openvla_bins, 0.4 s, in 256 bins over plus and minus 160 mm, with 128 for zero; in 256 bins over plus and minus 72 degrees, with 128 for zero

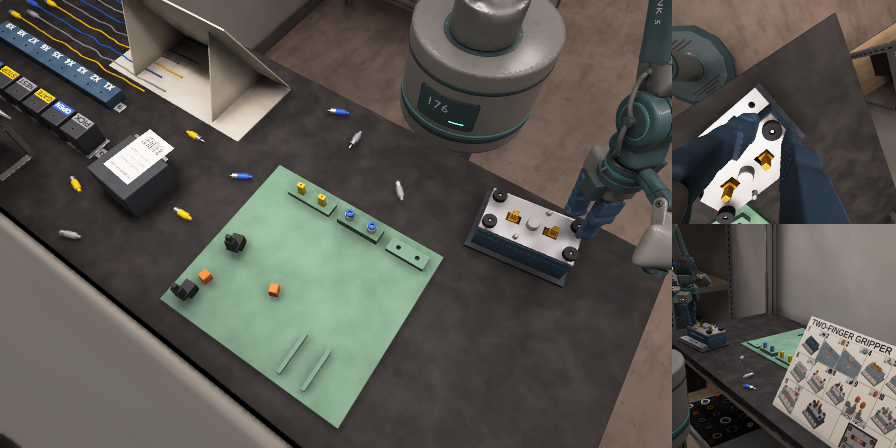R 433 9 809, 3 61 79, 11 79 -61, 32. Base. Camera 810, -1 -49 -87

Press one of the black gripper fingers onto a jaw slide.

128 130 134 128 128 128 0 128 128 128
